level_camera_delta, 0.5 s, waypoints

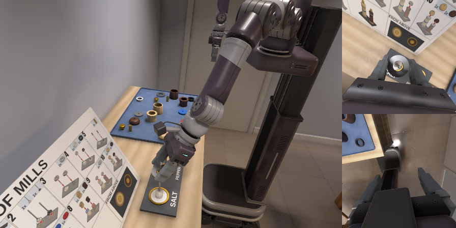R 286 367 1285, 0 100 0, 16 0 99, 94. L 1 458 439, -49 87 -10, -20 -1 98, 52. Base. Camera 1431, 4 52 85, 100 -8 0

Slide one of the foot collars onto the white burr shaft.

R500500500500500500500 L500588500500500500490 B500500500
